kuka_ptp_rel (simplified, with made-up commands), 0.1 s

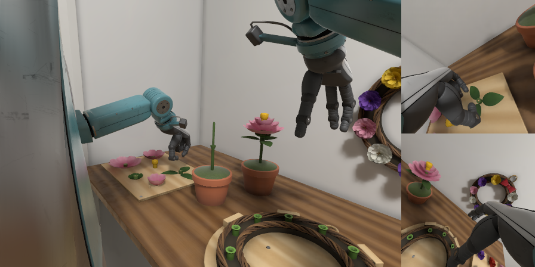R joints 70 11 -63 98 30 -101 66, 519 -9 245, 0 0 -100, 100 0 0, 96, tips 15 -12 123, 21 106 124, 4 106 125. L joints 15 28 2 94 10 -73 30, 498 436 54, -1 0 -100, -87 -50 1, 18, tips 16 -21 107, 18 -66 108, 6 -44 74. Torso joints 366. Base. Camera 109 -232 327, 56 80 -23, 82 -57 3

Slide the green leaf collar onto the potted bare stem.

L: PTP_REL {A1 0.17, A2 -0.17, A3 -0.12, A4 -0.26, A5 -0.59, A6 -0.17, A7 0.41}
L: GRIP(9.9)
L: SET_thumb({thumb_x -0.9, thumb_y -2.9, thumb_z -1.9})
L: SET_index({index_x 1.0, index_y 7.4, index_z -3.0})
L: SET_middle({middle_x 0.0, middle_y -0.5, middle_z -1.5})
